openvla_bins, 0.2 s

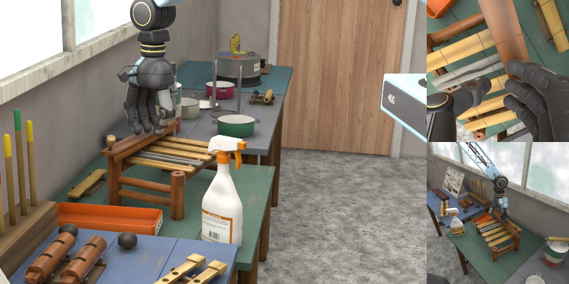R -149 -40 1651, -3 95 31, -66 -25 71, 19, tips 0 -22 175, 30 21 178, 0 21 178, -30 21 178. Camera 654, 3 -95 -31

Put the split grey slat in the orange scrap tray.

134 130 124 127 156 137 36 128 128 128 128 128 128 128 128 128 128 128 128
